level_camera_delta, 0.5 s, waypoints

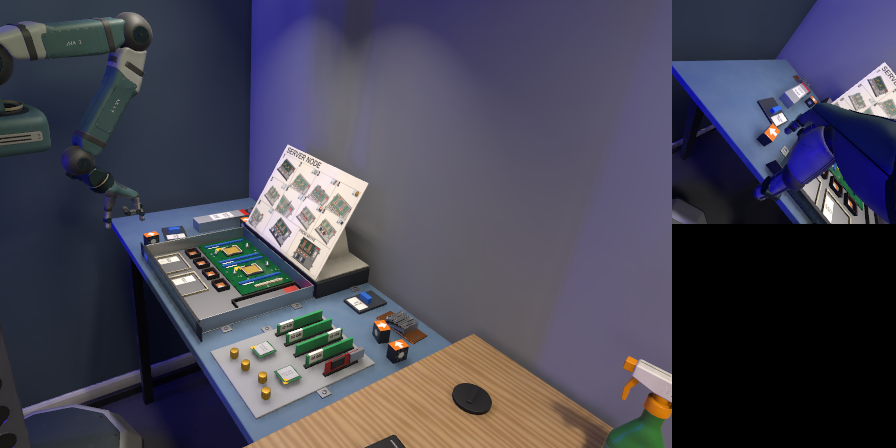R -571 590 1238, 0 100 0, 65 0 76, 61, tips 15 -5 124, 16 97 125, 6 44 74. Base. Camera 1548, 4 40 92, 100 -9 0

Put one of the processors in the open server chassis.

R585472459503539502467t501523483i501478483m500500500
